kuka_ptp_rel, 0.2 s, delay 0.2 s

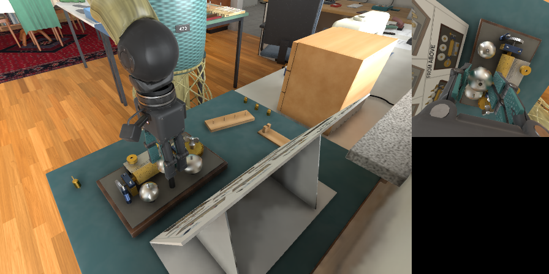R joints 139 19 11 104 -34 -41 98, 740 -278 123, 0 0 -100, -97 -25 0, 48. Torso joints 576. Base. Camera 1069 -358 470, -67 35 -65, 47 88 -1

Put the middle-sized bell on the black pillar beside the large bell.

PTP_REL {A1 -0.16, A2 0.04, A3 -0.04, A4 -0.03, A5 -0.03, A6 0.14, A7 -0.05}
GRIP(41.9)
